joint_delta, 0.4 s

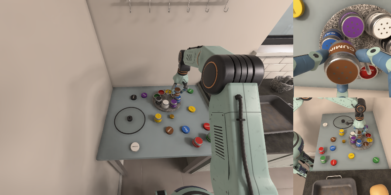R joints 2 41 70 0 63 -67, 608 -26 145, 0 0 -100, 43 90 0, 43, tips 0 -29 146, 25 15 145, -25 15 145. Torso joints 300. Base. Camera 50 207 692, 68 -2 -74, -3 -100 0

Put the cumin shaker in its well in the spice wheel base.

R511629271499593453485t500529486i466478477m535478477 B500500500
